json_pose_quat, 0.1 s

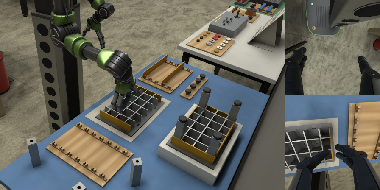R 396 -314 115, -5 -10 -99, -19 -98 11, 14, tips 0 -16 146, 12 15 147, -12 15 146. L -49 223 78, -10 0 -99, -99 5 10, 126, tips 0 75 145, 12 -74 147, -12 -74 147. Base. Camera 727 -1098 822, -24 77 -60, 93 36 9
{"right": {"position": [0.396, -0.314, 0.115], "rotation": [0.054, 0.994, -0.097, -0.022], "gripper": 0.014, "thumb": [0.000, -0.016, 0.146], "index": [0.012, 0.015, 0.147], "middle": [-0.012, 0.015, 0.146]}, "left": {"position": [-0.049, 0.223, 0.078], "rotation": [0.037, 0.687, -0.725, -0.036], "gripper": 0.126, "thumb": [0.000, 0.075, 0.145], "index": [0.012, -0.074, 0.147], "middle": [-0.012, -0.074, 0.147]}, "base": [0.000, 0.000, 0.000]}

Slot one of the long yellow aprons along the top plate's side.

{"right": {"position": [0.411, -0.299, 0.115], "rotation": [0.035, 0.994, -0.102, -0.003], "index": [0.012, 0.014, 0.146], "middle": [-0.012, 0.016, 0.146]}}
